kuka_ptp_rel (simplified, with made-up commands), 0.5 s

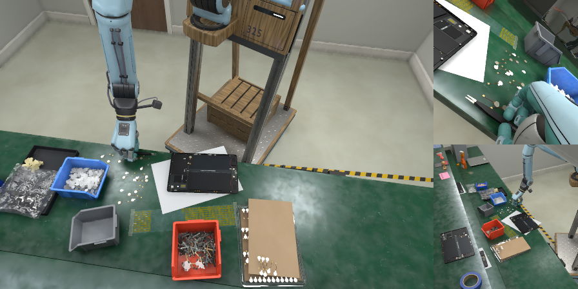R joints -4 54 -10 125 -41 -40 12, 735 -19 -5, 0 1 -100, 86 51 0, 0, tips 18 36 105, 19 57 107, 6 43 73, -10 40 64, -22 39 58. Torso joints 591. Camera 1018 480 765, -51 -30 -80, -56 83 4

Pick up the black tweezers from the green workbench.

PTP_REL {A1 0.18, A2 -1.89, A3 0.22, A4 0.75, A5 -0.85, A6 1.04, A7 0.70}
GRIP(0.4)
SET_middle({middle_x 0.1, middle_y 0.1, middle_z -4.4})
SET_ring({ring_x 0.1, ring_y 0.3, ring_z -4.3})
SET_little({little_x -0.4, little_y 0.8, little_z -3.1})
